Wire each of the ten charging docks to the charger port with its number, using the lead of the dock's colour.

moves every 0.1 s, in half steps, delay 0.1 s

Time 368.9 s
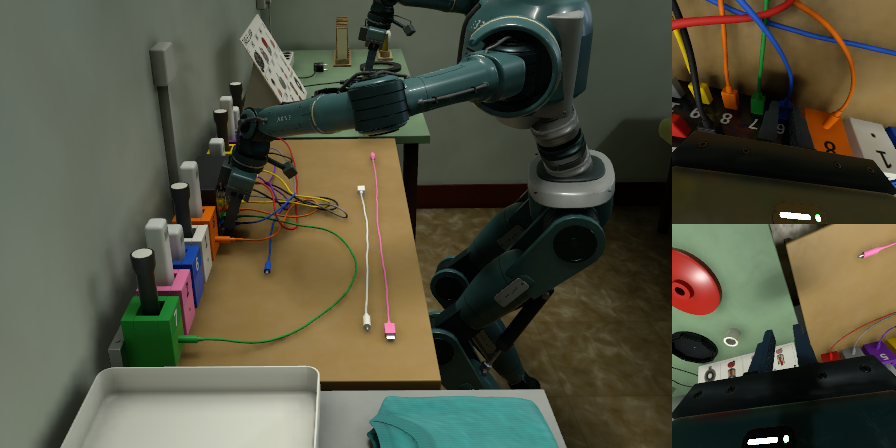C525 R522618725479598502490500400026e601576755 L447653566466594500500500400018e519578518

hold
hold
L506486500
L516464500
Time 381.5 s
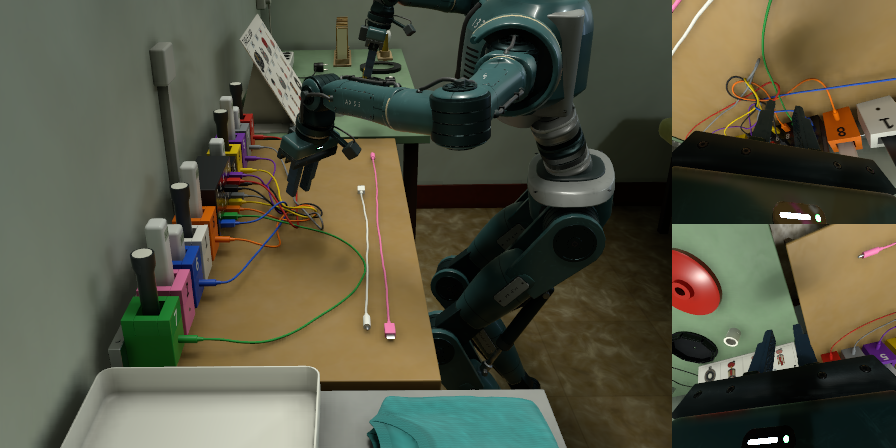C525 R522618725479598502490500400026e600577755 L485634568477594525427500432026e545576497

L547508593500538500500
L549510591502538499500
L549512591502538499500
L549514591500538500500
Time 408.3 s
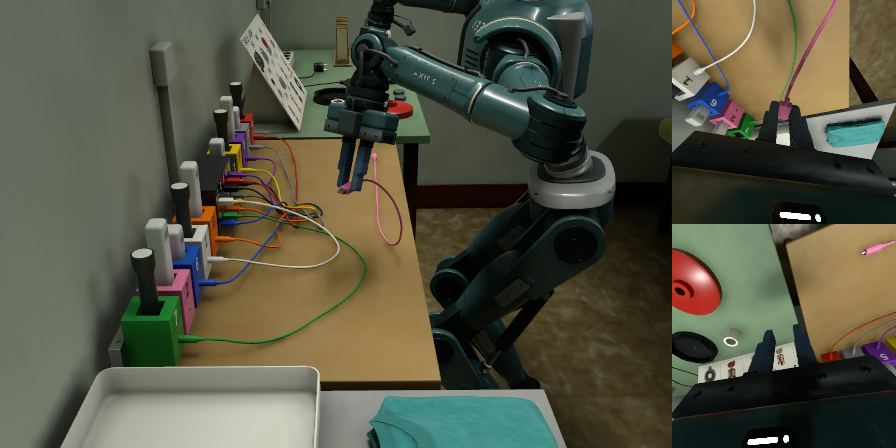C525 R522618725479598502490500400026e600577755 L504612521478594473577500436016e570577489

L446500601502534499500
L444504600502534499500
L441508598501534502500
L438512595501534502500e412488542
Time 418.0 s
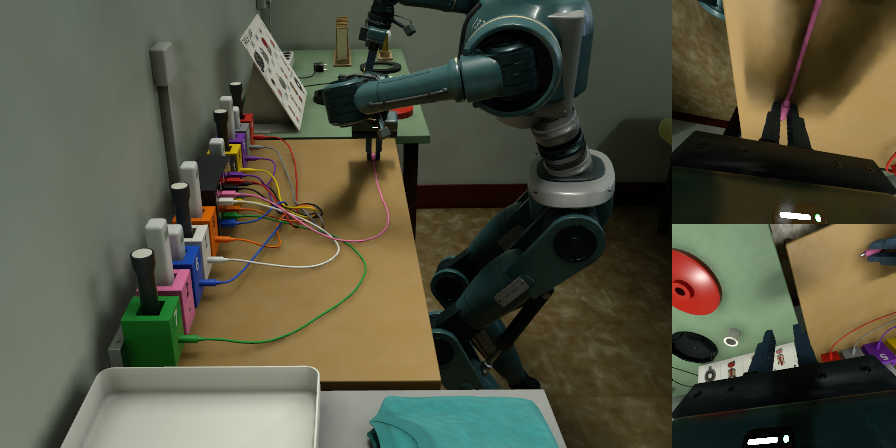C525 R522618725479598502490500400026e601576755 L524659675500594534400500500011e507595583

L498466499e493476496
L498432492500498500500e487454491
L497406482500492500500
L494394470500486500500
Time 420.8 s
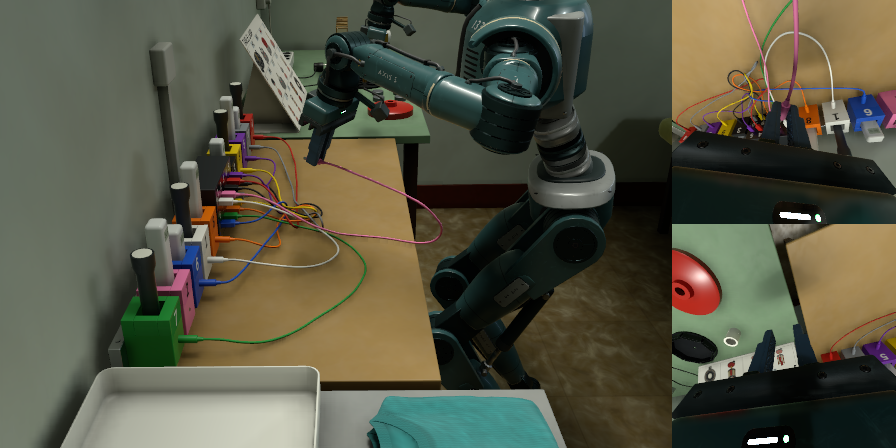C525 R522618725479598502490500400026e601577755 L489615541471594517451501413011e565575490

L457518393500478500500e523506494
L454524396498476501500e512504497
L452528397498476501500e501500498
L449534402500476500500e490500501
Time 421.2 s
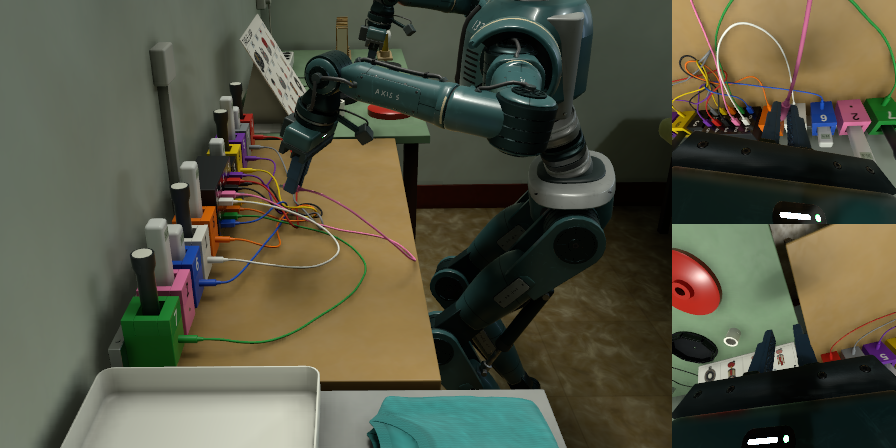C525 R522617725479598502490500400026e600577755 L481619522469594512464500407011e568576490

L445542409501476502500
L440550414498476501500
L438556421498476501500
L436564428500476500500
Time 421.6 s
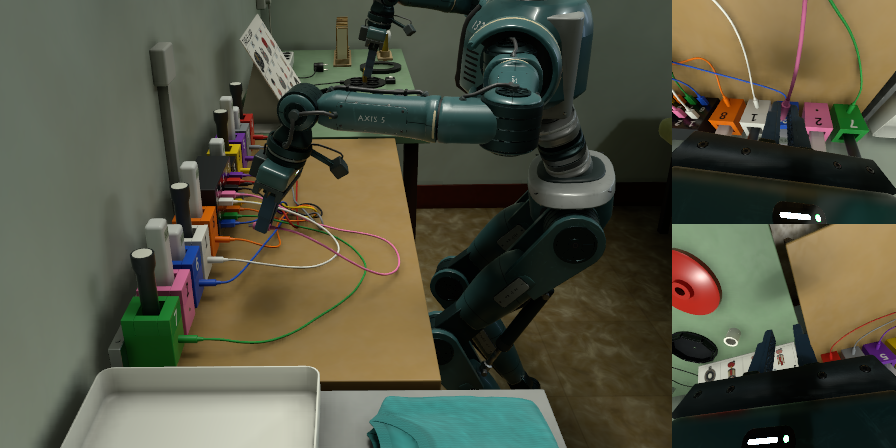C525 R522618725479598502490500400026e601577755 L469629503467594507481500402011e561576491

L437572434501476502500
L441576447498478501500
L447576462498480501500
L457568476501486502500
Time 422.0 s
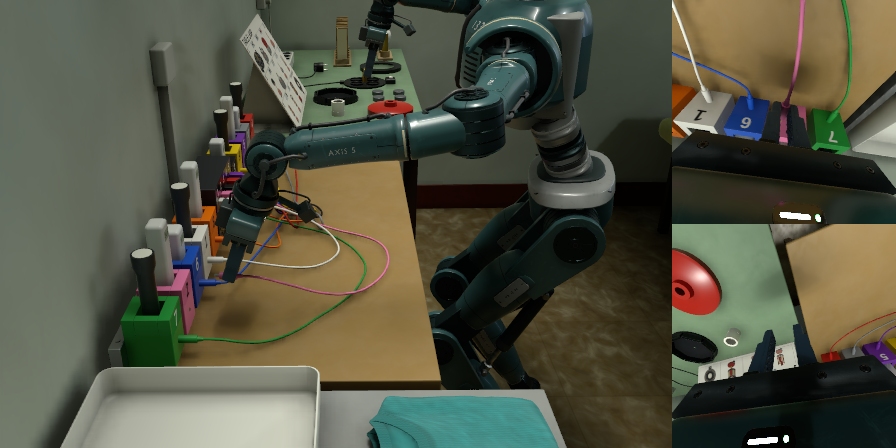C525 R522618725479598502490500400026e601577755 L456646490466594500498500400011e549579495

L470554489
L483534498500498500500
L492514502
hold
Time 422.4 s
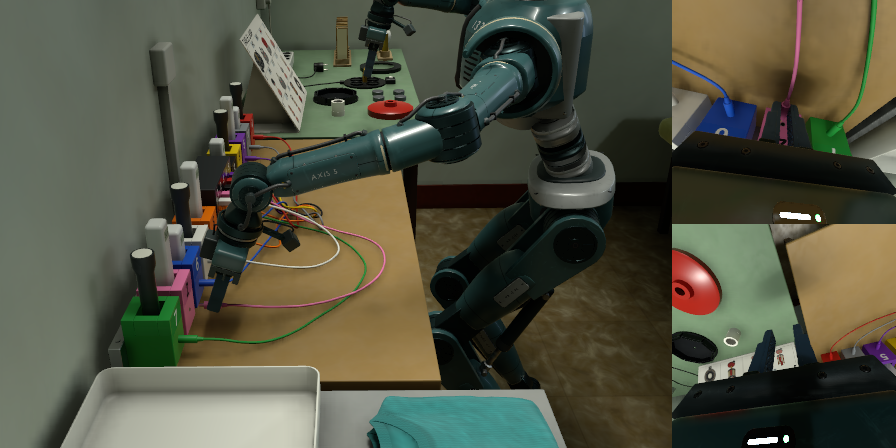C525 R522618725479598502490500400026e601577755 L453652489466594500500500400011e543582498

hold
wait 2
L501500502
hold
hold
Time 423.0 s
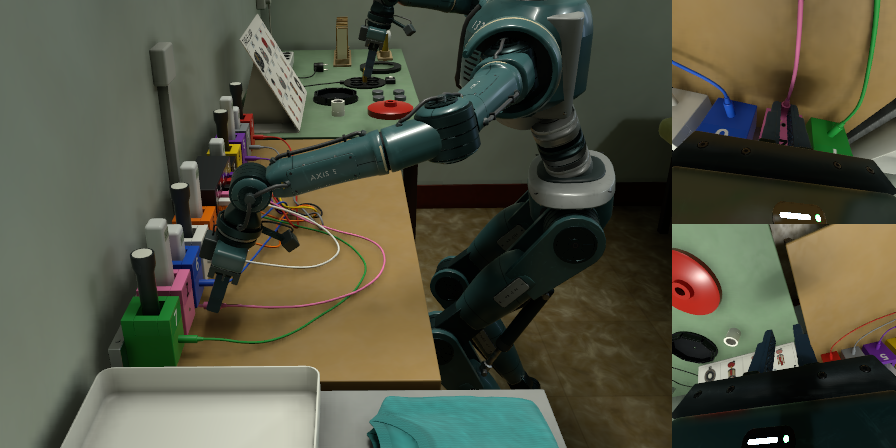C525 R522618725479598502490500400026e600577755 L453652489466594500500500400011e543582498

hold
L494502493
L491504488
L487504491
L486502495
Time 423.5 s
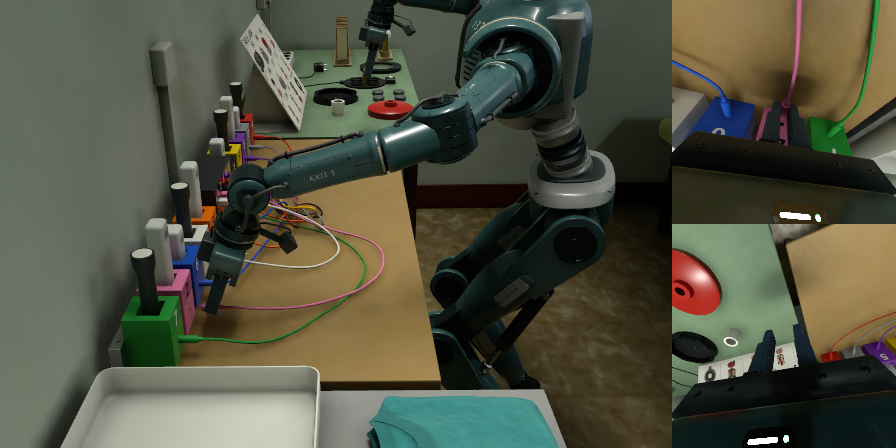C525 R522618725479598502490500400026e600577755 L451653488466594500500500400011e541582499

L485500500e486496510
L485500500
L484498500
L482500501
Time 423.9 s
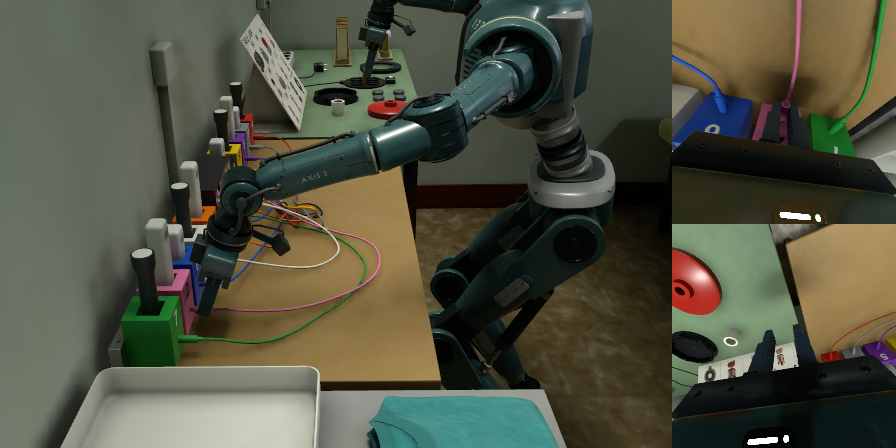C525 R522617725479598502490500400026e601577755 L449653487467594500500500400011e538582501

hold
hold
hold
L486502502
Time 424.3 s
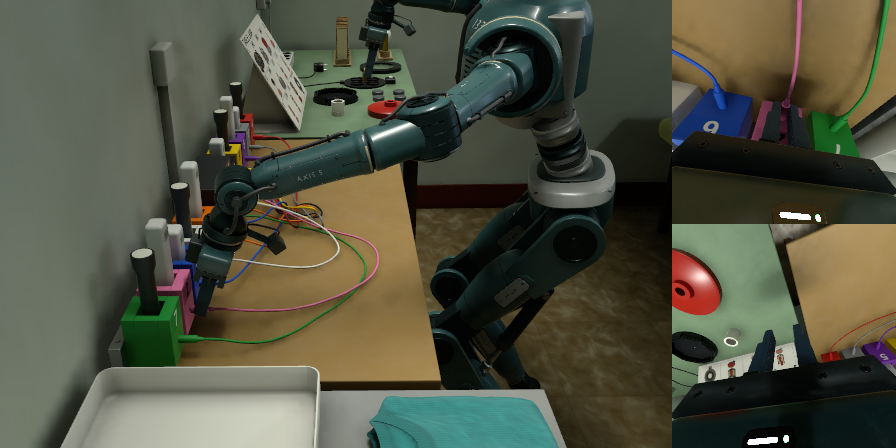C525 R522618725479598502490500400026e601577755 L448653487467594500500500400011e537583502

L480502503
L480502503
hold
hold
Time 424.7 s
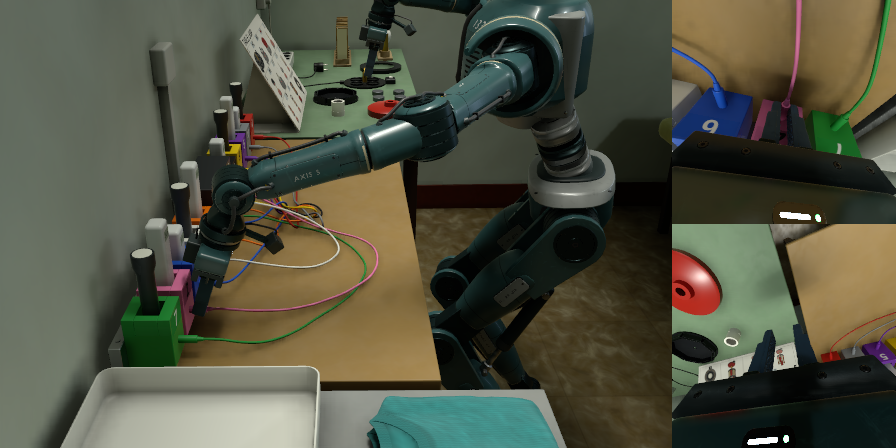C525 R522617725479598502490500400026e601577755 L447653487468595500500500400011e536583503

L490504503
L499504502
L501502502
L503502503
L503502503
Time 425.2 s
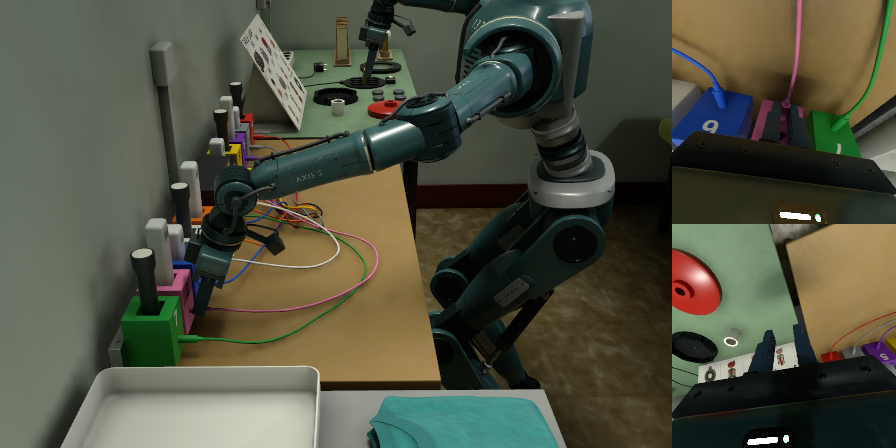C525 R522618725479598502490500400026e601577754 L447653487466594500500500400011e537583502

hold
hold
L503502503502500499515
hold
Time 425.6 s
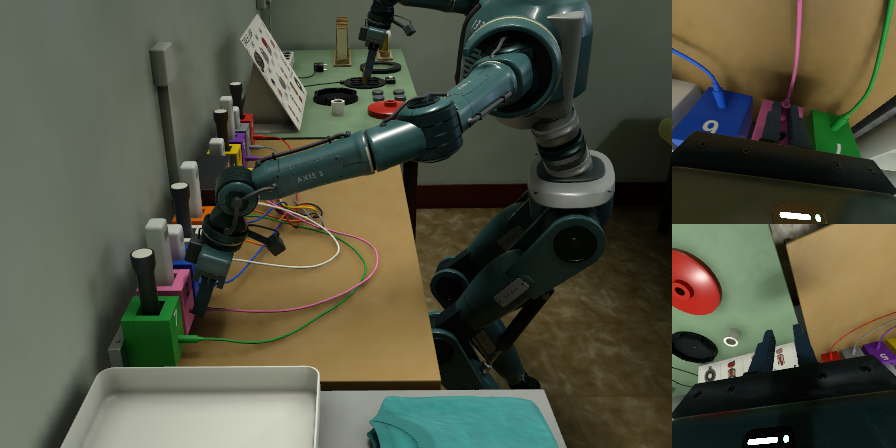C525 R522618725479598502490500400026e601577755 L447653488466594500500500400017e538583502

hold
hold
L506484498
L516458498
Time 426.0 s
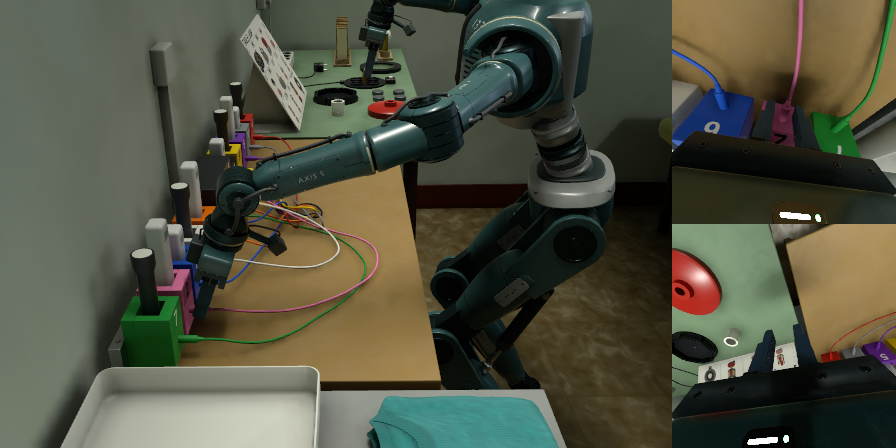C525 R522618725479598502490500400026e601577755 L448651487466594500500500400026e538582501

L533432500500502500500
L554418500498504499500
L565418512499506496500
L571430533501510496500
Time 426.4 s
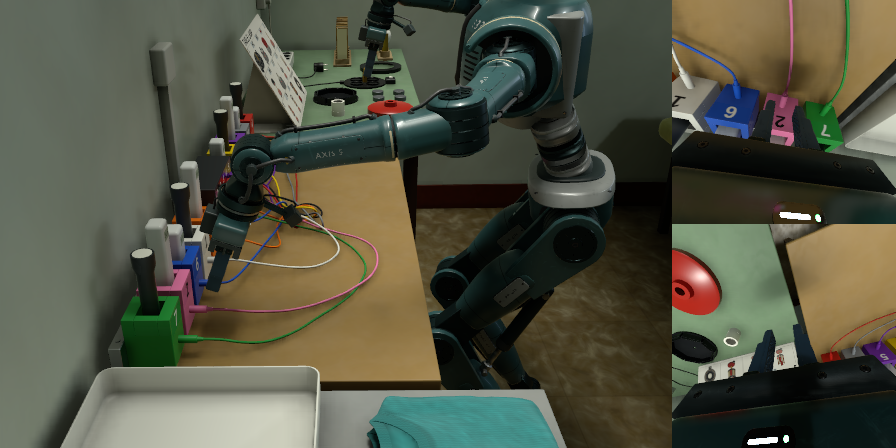C525 R522618725479598502490500400026e601577755 L458636488467594500498500400026e551578494

L563446560501514496500
L553462583498514494500
L542472603498514494500
L535476609500514494500
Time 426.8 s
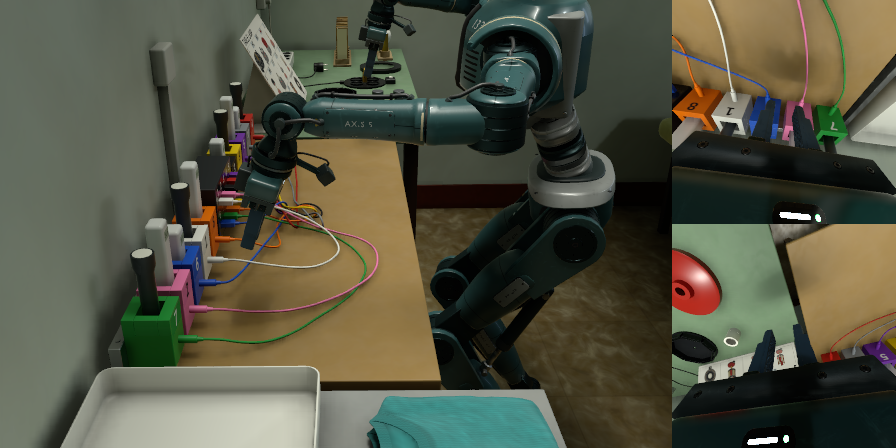C525 R522618725479598502490500400026e601577755 L470626507470595503487499401026e560576491

L532480612500514494500
L529482610500514494500
L527484611500514494500
L528484613500514494500
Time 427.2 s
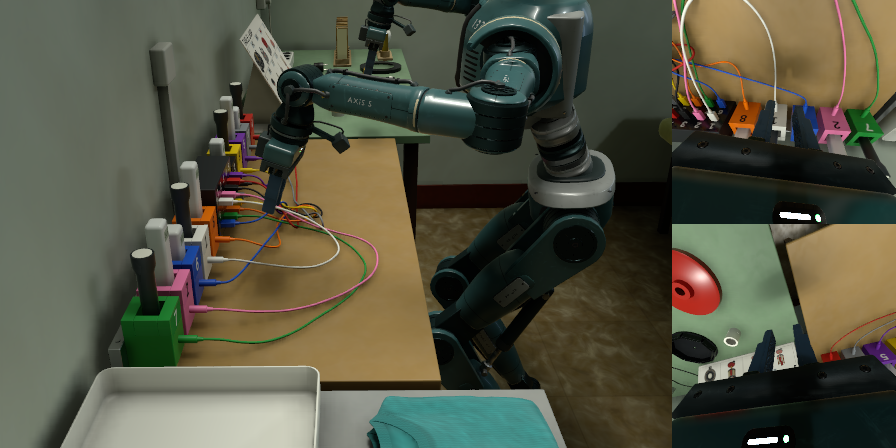C525 R522618725479598502490500400026e601577755 L475623527474596505479500402026e557576492

L526484613498514494500
L525484611498516494500
L522486608501516496500
L520488600501514496500
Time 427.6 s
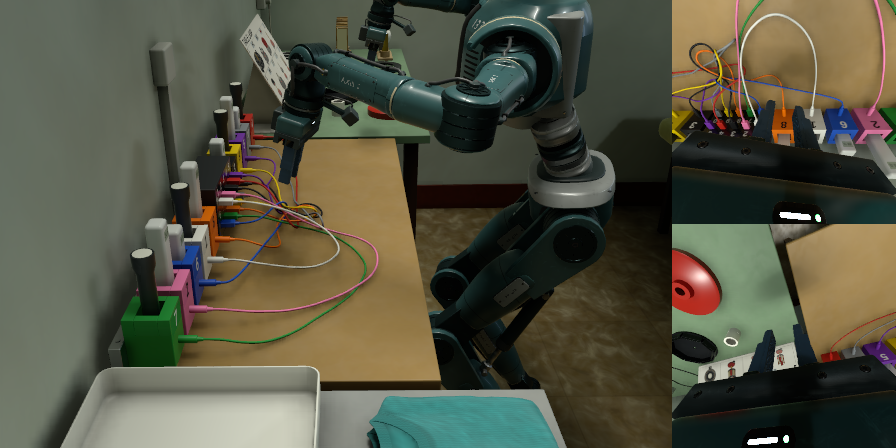C525 R522618725479598502490500400026e601577755 L481619554478597508467500406026e547576496

L518488584499512496500
L513490567499510496500
L509496543
Le489478505
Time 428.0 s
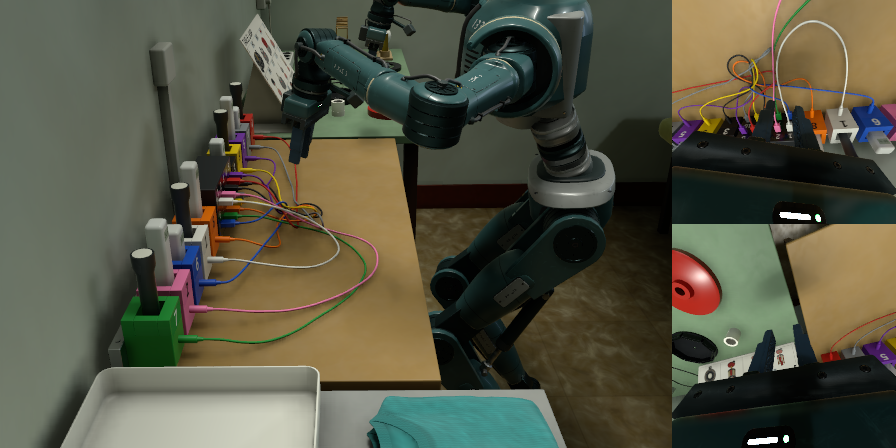C525 R522618725479598502490500400026e601577755 L484617566481598508462500408026e538577501

L501500502
Le502478499
hold
hold
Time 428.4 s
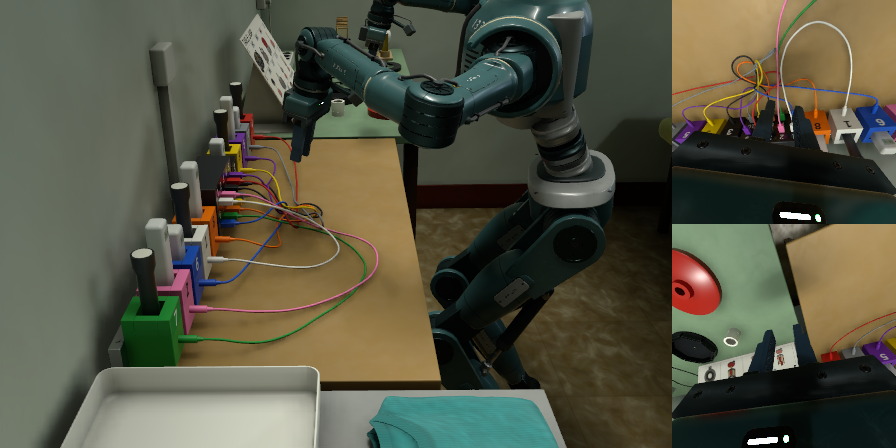C525 R522618725479598502490500400026e601577755 L484617566481598508462500408026e538577501

hold
hold
hold
hold
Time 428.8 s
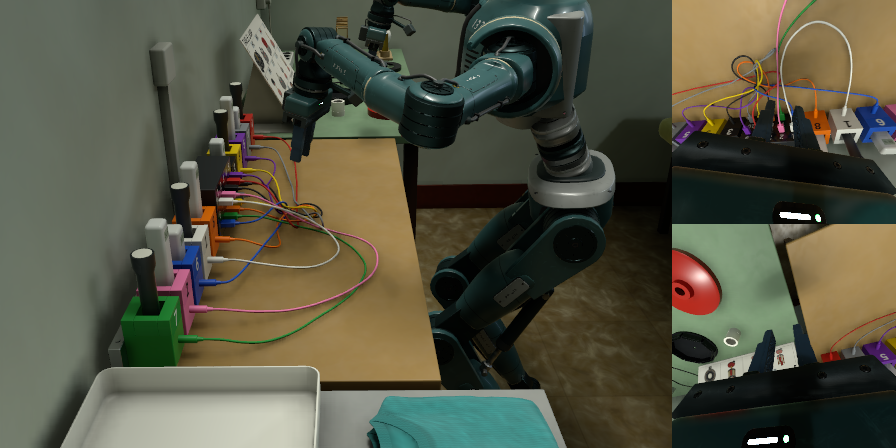C525 R522618725479598502490500400026e601577755 L484617566481598508462500408026e538577501

done
